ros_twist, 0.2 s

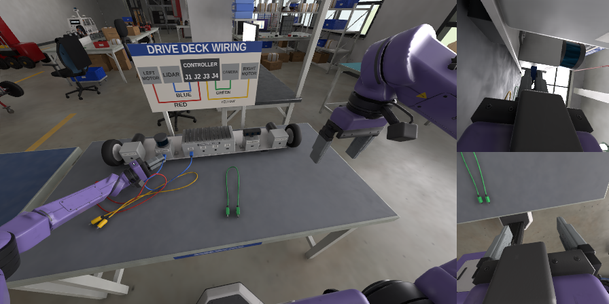R 363 -325 1109, 0 0 -100, 0 -100 0, 94. L 679 220 862, 58 -81 0, 0 0 100, 11. Base. Camera 129 -13 1379, 72 -12 -68, -16 -99 0

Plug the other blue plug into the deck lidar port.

right_twist: {linear: {x: 0.000, y: 0.003, z: -0.002}, angular: {x: 0.00, y: -0.01, z: 0.02}}
right_gripper: {position: 0.094}
left_twist: {linear: {x: 0.000, y: 0.000, z: 0.000}, angular: {x: 0.00, y: 0.00, z: 0.00}}
left_gripper: {position: 0.000}
cmd_vel: {linear: {x: 0.000, y: 0.000}, angular: {z: 0.00}}
